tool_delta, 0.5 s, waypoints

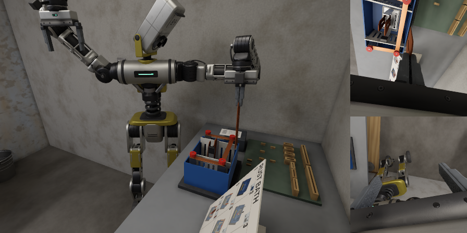R -409 36 759, 0 100 0, -100 0 3, 110. L 240 243 689, 0 99 -14, 90 -6 -43, 2. Base. Camera 601, -1 39 92, 100 2 0

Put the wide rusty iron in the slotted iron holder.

R500500500500500500500 L496442565507507500498 B500500500
